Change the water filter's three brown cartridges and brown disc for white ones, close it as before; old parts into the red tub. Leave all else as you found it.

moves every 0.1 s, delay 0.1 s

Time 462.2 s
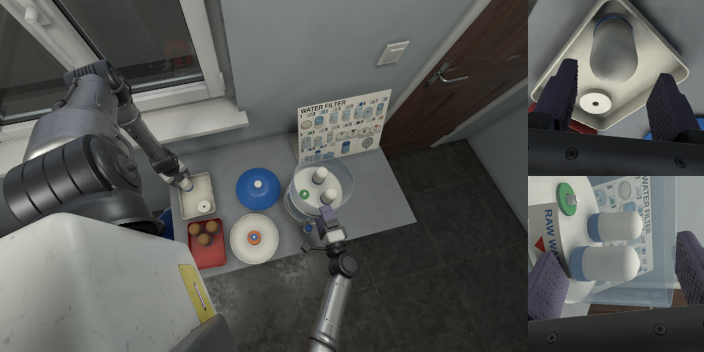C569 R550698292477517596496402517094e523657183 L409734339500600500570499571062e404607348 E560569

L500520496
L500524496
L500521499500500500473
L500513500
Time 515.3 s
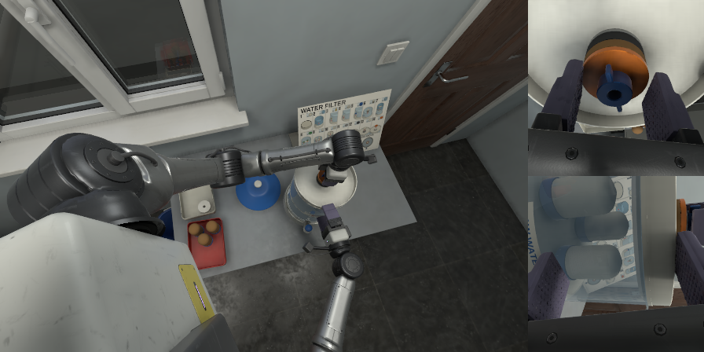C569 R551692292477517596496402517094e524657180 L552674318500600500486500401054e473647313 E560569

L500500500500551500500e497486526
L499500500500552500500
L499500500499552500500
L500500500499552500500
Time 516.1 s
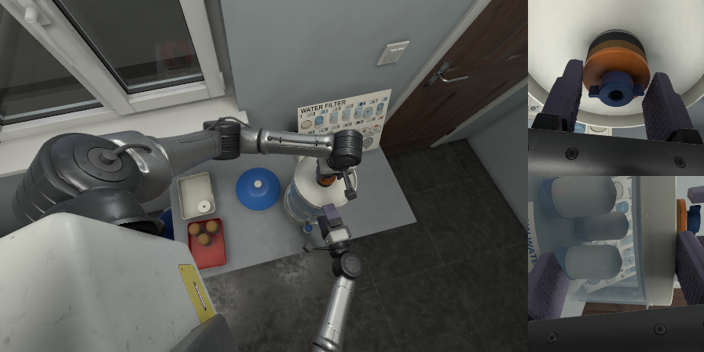C569 R551692292477517596496402517094e524657180 L552674318500600501400500505054e472635331 E560569

L499500499500553500500
L500500500500553501500
L500500500500552501500
L500500500500546500500
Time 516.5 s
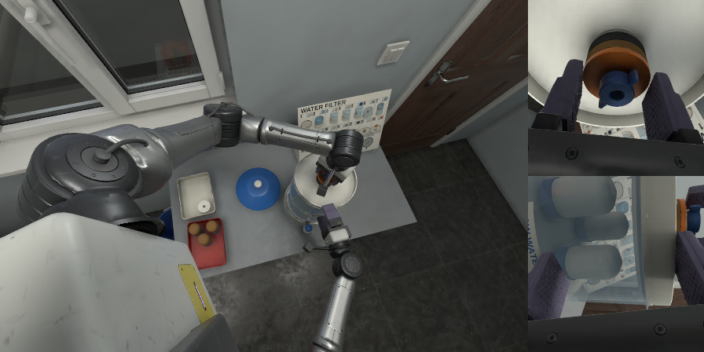C569 R551692292477517596496402517094e524657180 L552674318500600501433500574054e473629338 E560569

L499500500499526500500
hold
L500501499500501500500
L500501499500500500462
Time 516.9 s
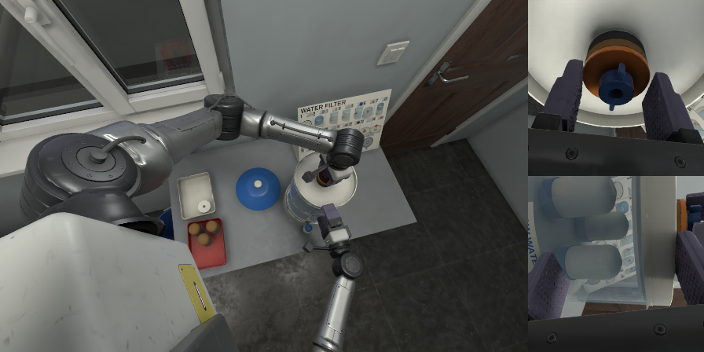C569 R551692292477517596496402517094e524657180 L552674318500600500469500595054e473626340 E560569

hold
hold
hold
hold
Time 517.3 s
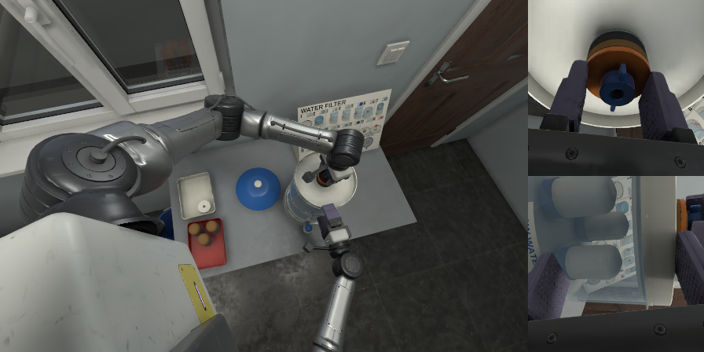C569 R551692292477517596496402517094e524657180 L552674318500600500470500595042e473626340 E560569

hold
hold
hold
L500500499500493500500
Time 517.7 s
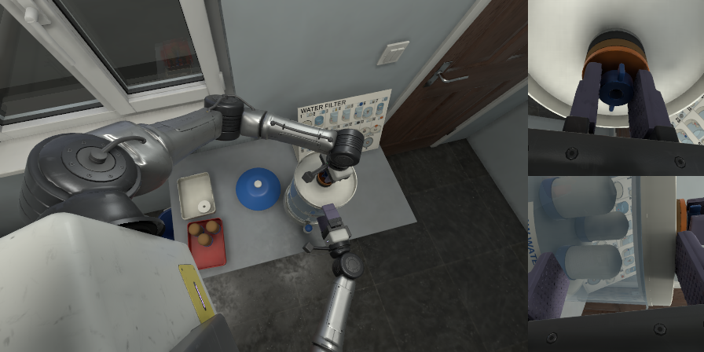C569 R551692292477517596496402517094e524657180 L552674318500600500469500595027e473626340 E560569

L500500499500474500500
L500500499500457500500e498509492
L500500499500449500500
L500500499500447500500
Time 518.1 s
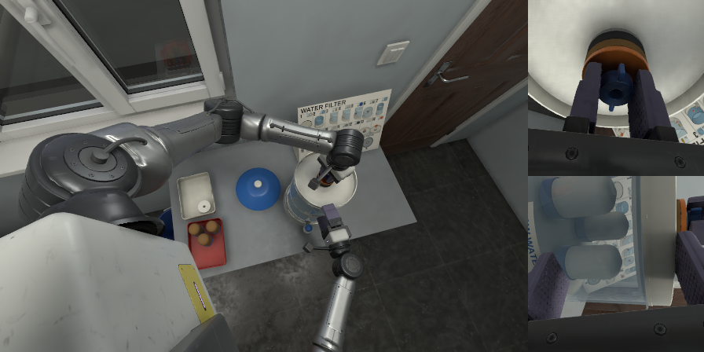C569 R551692292477517596496402517094e524657180 L552674318500600500439500579027e473628338 E560569

L500500499500447500500
L499500499500447500500
L499500499500447500500
L500500499500447500500e500514483
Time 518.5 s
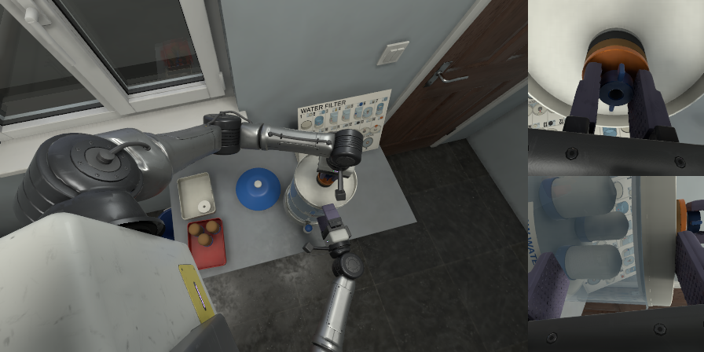C569 R551692292477517596496402517094e524657180 L552674318500600500401500514027e472635332 E560569

L500500499500447500500
L500500499500447500500
L499500499500447500500
L499500499500447500500e502514477
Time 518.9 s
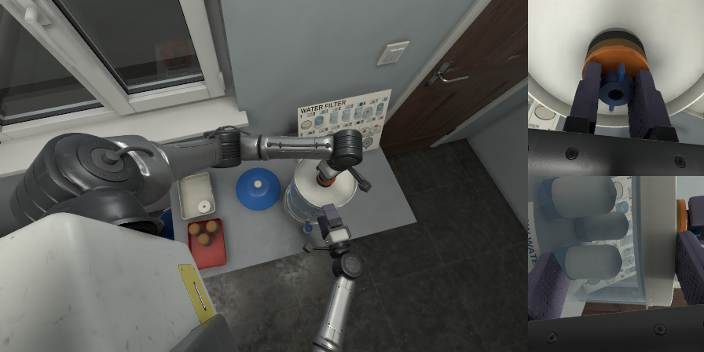C569 R551692292477517596496402517094e524657180 L552674318500600500419500441027e472641324 E560569

L500500499500447500500
L500500499500453500500
L499500499500473500500
hold
